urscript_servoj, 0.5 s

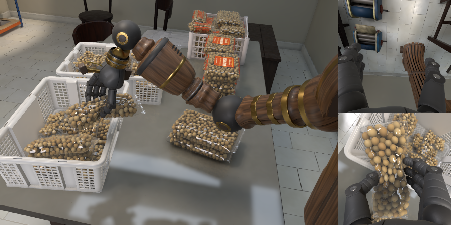R joints 39 32 85 38 -103 46, 666 -433 244, 37 12 -92, 67 -72 17, 43, tips 0 -34 145, 23 25 147, 0 26 146, -23 26 146. L joints -13 139 122 129 -54 115, 435 369 347, 0 0 -100, 0 -100 0, 126, tips 0 76 145, 23 -74 147, 0 -74 147, -23 -74 147. Torso joints 753. Camera 340 223 728, 14 -80 -58, -98 -20 4
servoj([0.6794, 0.5593, 1.4794, 0.6681, -1.7992, 0.7944]) # right
rq_move(169) # right
set_thumb([0.000, -0.034, 0.145]) # right
set_index([0.023, 0.025, 0.147]) # right
set_middle([0.000, 0.026, 0.146]) # right
set_ring([-0.023, 0.026, 0.146]) # right
servoj([-0.2286, 2.4329, 2.1263, 2.2482, -0.9485, 2.0059]) # left
rq_move(0) # left
set_thumb([0.000, 0.076, 0.145]) # left
set_index([0.023, -0.074, 0.147]) # left
set_middle([0.000, -0.074, 0.147]) # left
set_ring([-0.023, -0.074, 0.147]) # left
set_torso([0.753])

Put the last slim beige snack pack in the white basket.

servoj([0.8159, 0.4456, 1.1563, 0.3903, -1.5140, 0.9513]) # right
rq_move(201) # right
set_thumb([0.000, -0.028, 0.144]) # right
set_index([0.023, 0.023, 0.146]) # right
set_middle([0.000, 0.024, 0.146]) # right
set_ring([-0.023, 0.023, 0.145]) # right
servoj([-0.2283, 2.4312, 2.1262, 2.2470, -0.9497, 2.0061]) # left
